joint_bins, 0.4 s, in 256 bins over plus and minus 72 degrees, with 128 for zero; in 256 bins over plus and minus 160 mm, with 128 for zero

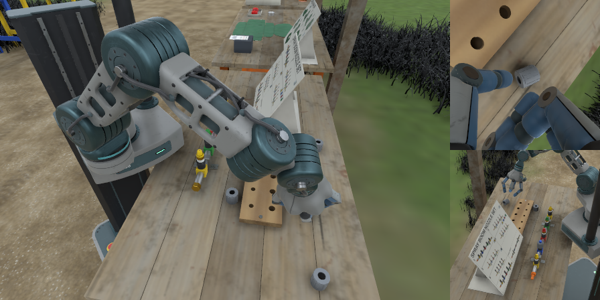R joints 17 -39 42 86 -37 39 6, 583 282 79, -9 47 -88, 74 63 25, 50, tips 0 -35 157, -23 0 98, 0 34 158, 12 0 135. Torso joints 587. Base. Camera 776 -108 588, -61 46 -65, 61 79 -2

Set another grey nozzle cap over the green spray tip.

130 135 132 131 116 119 148 80 128 128 128 128 128 128 128 128 128 128 128 128 128 128 128 128
